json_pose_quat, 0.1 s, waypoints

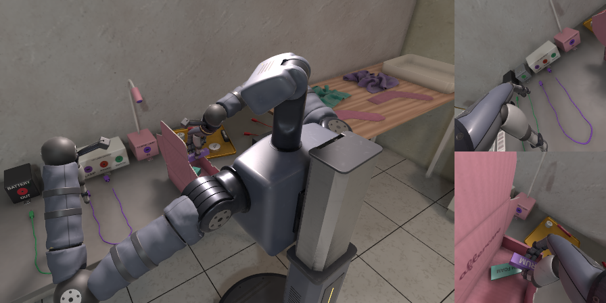R 463 42 916, -5 20 -98, 99 -8 -7, 18, tips 15 30 124, 24 61 126, 7 63 125, -10 41 58, -21 41 52. L 414 448 1004, 0 0 -100, -100 0 0, 96, tips 15 12 123, 23 -106 124, 6 -106 125, -10 -40 66, -21 -39 60. Base. Camera -367 470 1588, 66 -47 -58, -59 -81 -2
{"right": {"position": [0.463, 0.042, 0.916], "rotation": [0.093, -0.733, -0.672, -0.049], "gripper": 0.018, "thumb": [0.015, 0.030, 0.124], "index": [0.024, 0.061, 0.126], "middle": [0.007, 0.063, 0.125], "ring": [-0.010, 0.041, 0.058], "little": [-0.021, 0.041, 0.052]}, "left": {"position": [0.414, 0.448, 1.004], "rotation": [0.000, 0.707, -0.707, 0.000], "gripper": 0.096, "thumb": [0.015, 0.012, 0.123], "index": [0.023, -0.106, 0.124], "middle": [0.006, -0.106, 0.125], "ring": [-0.010, -0.040, 0.066], "little": [-0.021, -0.039, 0.060]}, "base": [0.000, 0.000, 0.000]}

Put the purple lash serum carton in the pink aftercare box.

{"right": {"position": [0.380, 0.074, 0.906], "rotation": [0.115, -0.639, -0.760, -0.021], "gripper": 0.003, "thumb": [0.016, 0.041, 0.122], "index": [0.023, 0.054, 0.124], "middle": [0.006, 0.058, 0.123], "ring": [-0.010, 0.041, 0.057], "little": [-0.021, 0.040, 0.052]}, "left": {"position": [0.414, 0.449, 1.004], "little": [-0.022, -0.039, 0.059]}}
